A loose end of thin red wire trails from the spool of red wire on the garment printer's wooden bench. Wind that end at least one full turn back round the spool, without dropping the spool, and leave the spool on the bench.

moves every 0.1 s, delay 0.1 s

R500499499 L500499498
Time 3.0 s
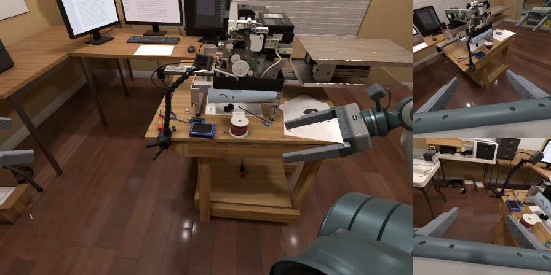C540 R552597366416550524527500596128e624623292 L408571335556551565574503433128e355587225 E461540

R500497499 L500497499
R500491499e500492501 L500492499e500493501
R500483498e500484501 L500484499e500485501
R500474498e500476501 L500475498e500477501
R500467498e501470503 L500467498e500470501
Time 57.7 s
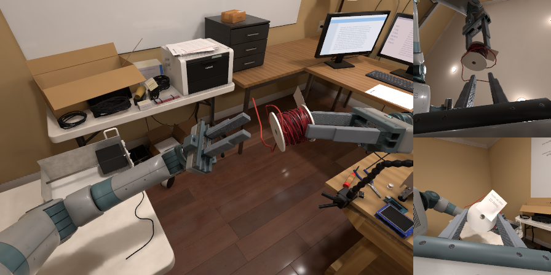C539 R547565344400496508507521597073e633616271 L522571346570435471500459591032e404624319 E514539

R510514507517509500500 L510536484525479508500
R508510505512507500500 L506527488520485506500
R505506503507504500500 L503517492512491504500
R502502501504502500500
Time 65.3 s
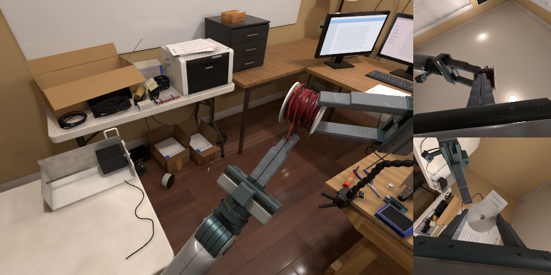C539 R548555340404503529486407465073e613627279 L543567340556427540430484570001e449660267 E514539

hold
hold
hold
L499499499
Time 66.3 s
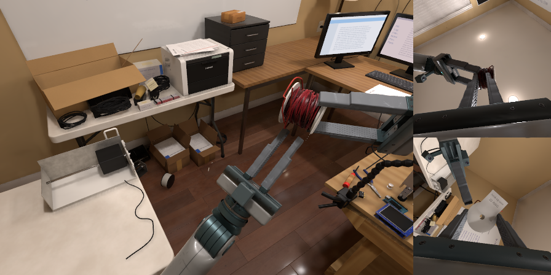C539 R548555340404503529486407465073e613627279 L543568339556427540430484570021e448660266 E514539

L486518487
L481525483
L477529482
L477527484
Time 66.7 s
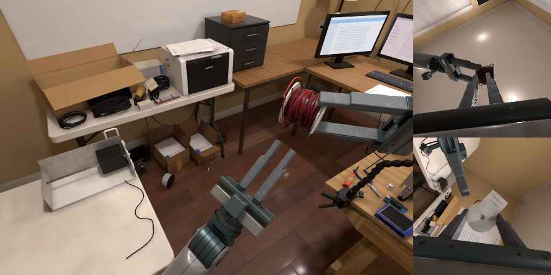C539 R548555340404503529486407465073e613627279 L538575335556428540430484570021e442661259 E514539

L480522487
L487514491
L493507495
hold
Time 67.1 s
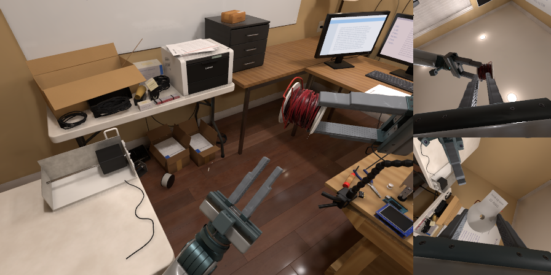C539 R548555340404503529486407465073e614627280 L534581332556428540430484570021e436661253 E514539

hold
hold
E492500
E469500
E436500
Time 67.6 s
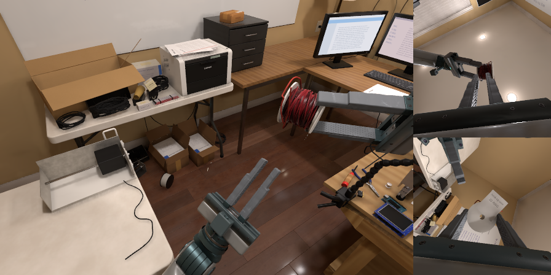C539 R545555341403503526487407464073e612627283 L530581333555427542428484567021e435661251 E512539

E403500
E381500
E377500
E392500
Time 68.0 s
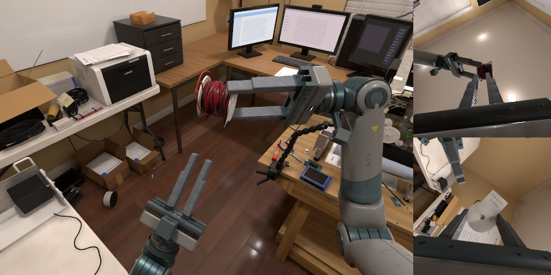C539 R493555349402503482504407462073e579627325 L483581335532427561406484530021e433661220 E487539

E423500
L499499498501500500500
hold
hold
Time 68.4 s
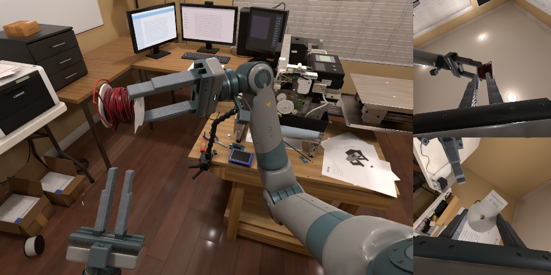C539 R463555343410503457513407465073e551627342 L457581327515427567401484504021e438661203 E472539

L500499499
hold
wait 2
R500505502496502496500
R499512506491505490500
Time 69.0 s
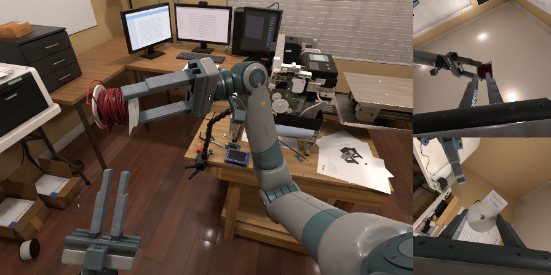C539 R462555343410503456514407465073e551627343 L456581327514427567401484504021e439661203 E471539

R500523512484508483500e518497501
R500531517478511478500e523496502
R502539522473514474500e528495502
R505545526470518472500e532493502
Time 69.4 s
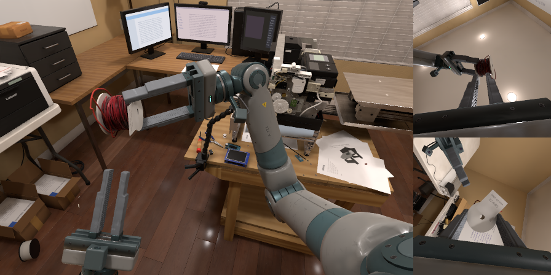C539 R462563347408513463494402481073e558626343 L456581327514427567401484504021e439661203 E471539

R508548527469520471500e534492502
R512549528468523471500e533491502
R515548528468525472500e532490502
R518547528468527473500e530491501
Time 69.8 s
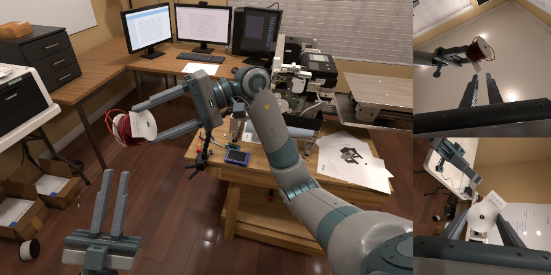C539 R464578356409532475463409518073e568623344 L456581327515427567401484504021e438661203 E471539

R521547528469529475500e528491500
R525546528470531476500e526492499
R528546527471533477500
R531544527472534478500
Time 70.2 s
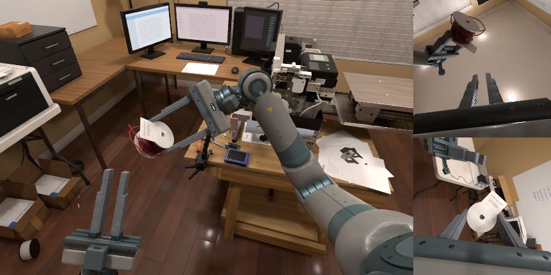C539 R471593365415551488452434559073e577621344 L456581327515427567401484504021e438661203 E471539

R534542526474536480500
R537541526475537481500
R540539525476539483500e519497494
R543538524478540484500e517498494
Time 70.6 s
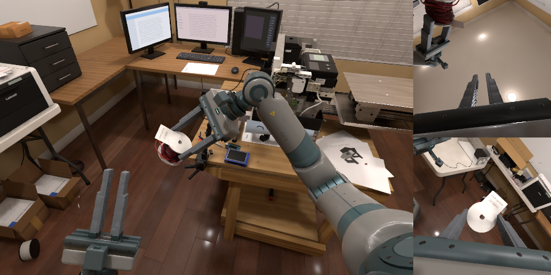C539 R481607374427568502470465589073e584619343 L456581327515427567401484504021e438661203 E471539

R546535522480542485500e518497493
R549534521482543486500e529488495
R551531519484544487500e531486495
R554530518485545488500e535481495
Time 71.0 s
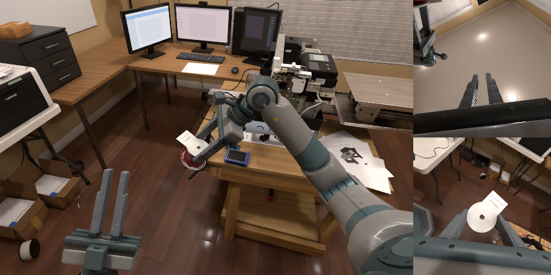C539 R495618382443581515509488599073e592617341 L456581327515427567401484504021e438661203 E471539

R557528516488545490500e535481493
R559527515490546491500e538477492
R563525513493545491500e539477490
R566524511494545492500e534483487
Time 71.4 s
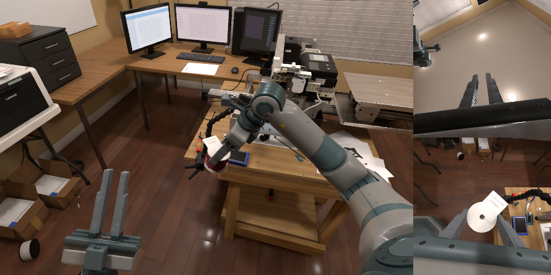C539 R513628387463589526554497584073e604611338 L456581327515427567401484504021e438661203 E471539

R569524510496544492500e535481486
R570526509497541493500e537479484
R570529513499533494500
R568533518499523496500
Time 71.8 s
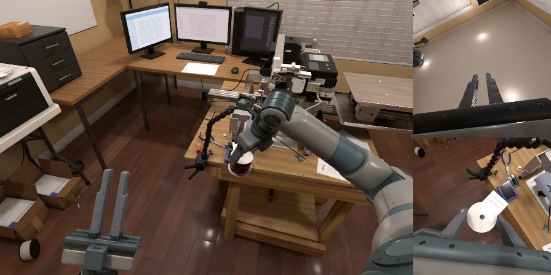C539 R534636392485593534586495551073e616604333 L456581327515427567401484504021e438661203 E471539

R565536526
R562536532
R558534540501501499500
R554533547
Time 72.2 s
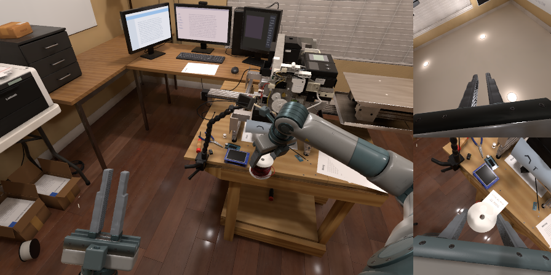C539 R554648400492594534592494538073e626599326 L456581327515427567401484504021e438661203 E471539

R546532554
R536532559
R526530559
R517528555
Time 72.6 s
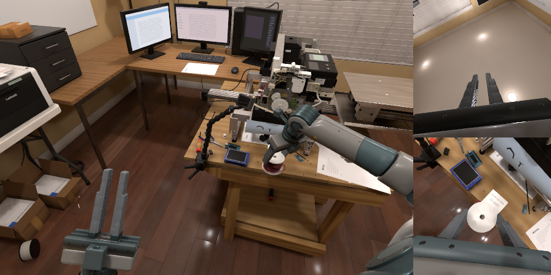C539 R568659417493594534592493538073e623601328 L456581327515427567401484504021e438661203 E471539

R511522545
R507516533
R504508520
hold
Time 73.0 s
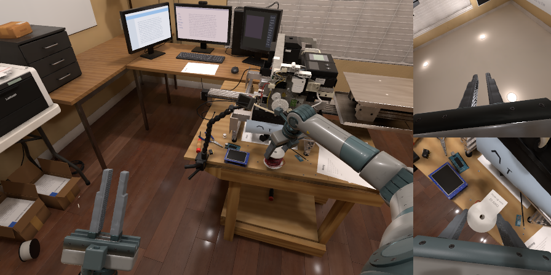C539 R572667431493594535592493538073e616605332 L456581326514427567401484504021e438661202 E471539

R499499503
hold
hold
R499498499
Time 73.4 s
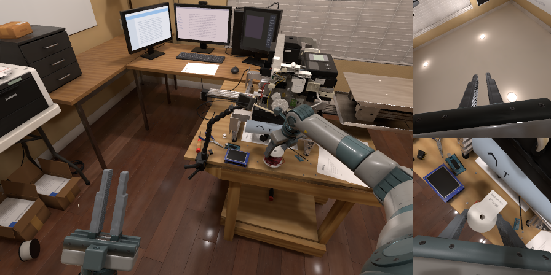C539 R572667433493593535592492538073e615605333 L456581326514427567401484504021e438661202 E471539

hold
hold
hold
R499497499
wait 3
R500502500
R500506501501499500500
R500509502
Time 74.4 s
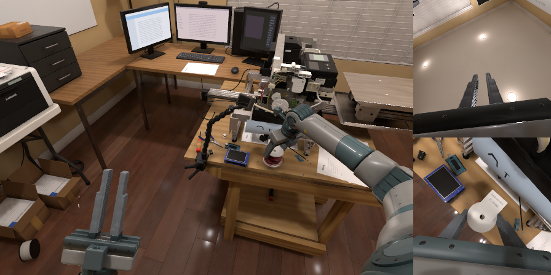C539 R572668433493593535592493538073e615605333 L456581327514427567401484504021e438661203 E471539

R500511503
R500510502
R500509502
R500507501
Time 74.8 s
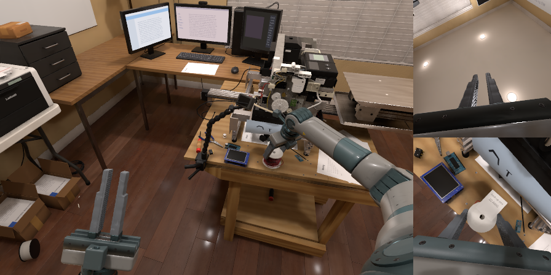C539 R572672434493593536592492539073e613607333 L456581327514427567401484504021e438661202 E471539

R500505501
R500503500
R500501500
hold
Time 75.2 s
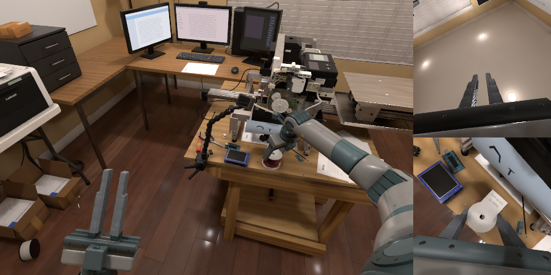C539 R572673435492593535592493539073e612608334 L456581327514427567401484504021e438661203 E471539

R500501499
hold
hold
R500501499501500499527
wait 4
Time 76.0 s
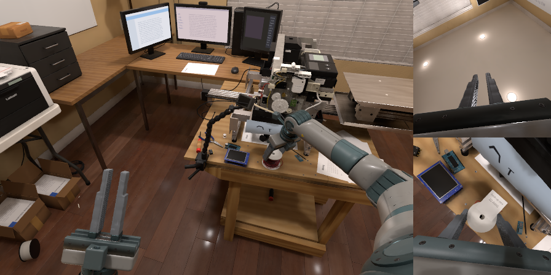C539 R572673435492593535592493539073e612608334 L456581327514427567401484504021e438661203 E471539

hold
hold
hold
R500493497
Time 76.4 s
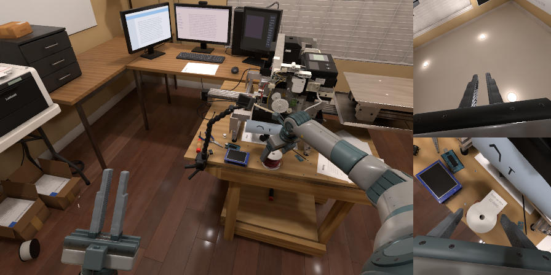C539 R572674435493593536592492539100e612608333 L456581327514427567401484504021e438661202 E471539

R501485495
R502472491
R503456486e517483496
R503442481
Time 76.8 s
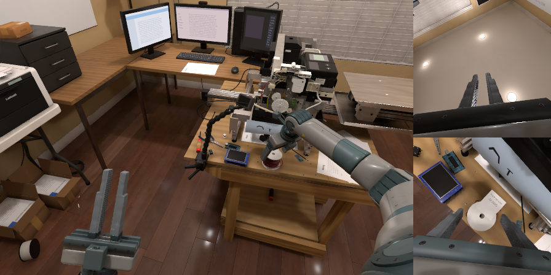C539 R573669434493593536592492539100e616605333 L456581327514427567401484504021e438661202 E471539

R503431478
R503430478
R503437480
R503452484
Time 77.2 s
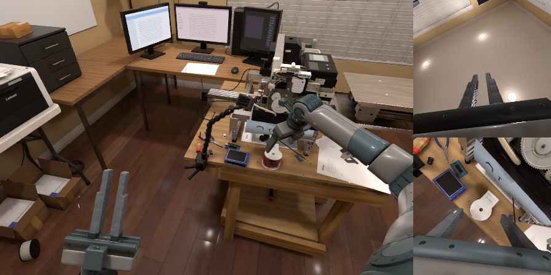C539 R574650428493593537592491539100e624595331 L456581327515427567401484504021e438661203 E471539

R501471490
hold
hold
R500497498
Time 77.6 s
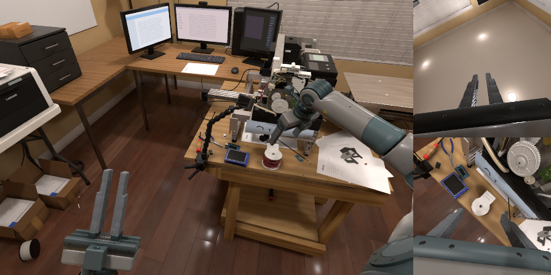C539 R574641425493593536592492539100e626591331 L456581327514427567401484504021e438661203 E471539

hold
hold
hold
hold
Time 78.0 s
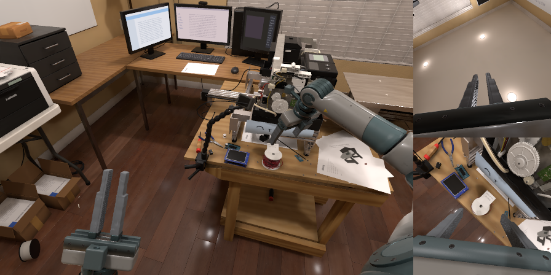C539 R574640425493593536592492539100e626591331 L456581327514427567401484504021e438661203 E471539

hold
hold
hold
hold
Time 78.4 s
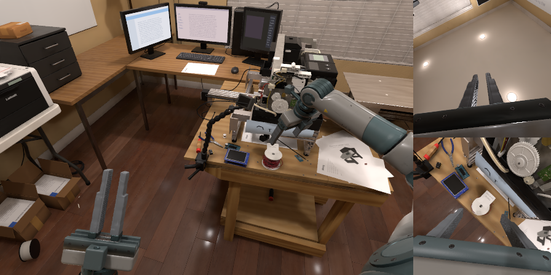C539 R575640425493593536592492539100e626591331 L456581327514427567401484504021e438661203 E471539

done
